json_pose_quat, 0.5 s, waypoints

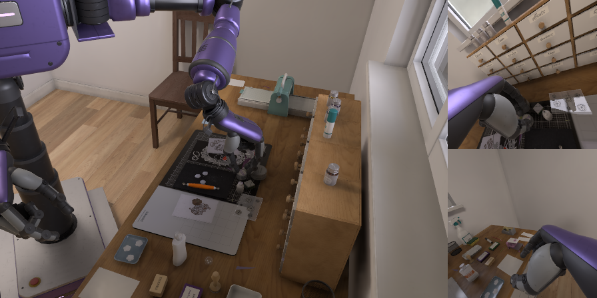R 619 76 921, 36 64 -68, 85 -52 -3, 37, tips 27 38 218, 26 126 219, 11 76 130, -17 70 116, -37 68 104. L 535 715 812, 4 -2 -100, -28 -96 0, 21, tips 26 -58 217, 42 -106 219, 11 -105 219, -17 -70 115, -37 -68 104. Camera 1391 147 1684, -69 39 -61, 47 88 4
{"right": {"position": [0.619, 0.076, 0.921], "rotation": [0.209, -0.803, -0.444, -0.339], "gripper": 0.037, "thumb": [0.027, 0.038, 0.218], "index": [0.026, 0.126, 0.219], "middle": [0.011, 0.076, 0.130], "ring": [-0.017, 0.070, 0.116], "little": [-0.037, 0.068, 0.104]}, "left": {"position": [0.535, 0.715, 0.812], "rotation": [0.005, 0.990, -0.143, 0.021], "gripper": 0.021, "thumb": [0.026, -0.058, 0.217], "index": [0.042, -0.106, 0.219], "middle": [0.011, -0.105, 0.219], "ring": [-0.017, -0.070, 0.115], "little": [-0.037, -0.068, 0.104]}}

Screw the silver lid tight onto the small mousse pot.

{"right": {"position": [0.619, 0.076, 0.920], "rotation": [0.209, -0.802, -0.444, -0.339]}, "left": {"position": [0.534, 0.714, 0.812], "rotation": [-0.002, 0.996, 0.085, -0.001], "thumb": [0.026, -0.058, 0.218], "ring": [-0.017, -0.071, 0.115], "little": [-0.036, -0.068, 0.104]}}
